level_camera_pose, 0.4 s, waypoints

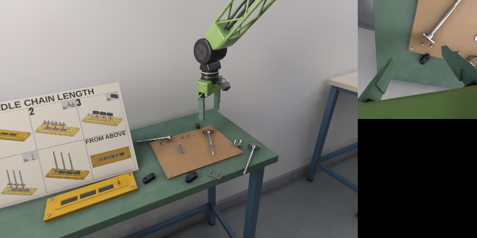R 93 391 775, -2 100 -1, -62 -2 -78, 101. Base. Camera 1299, -4 47 88, 100 8 0
R523598444498600499438498422101 B500500500

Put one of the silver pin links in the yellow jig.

R541605419478597491415477453046
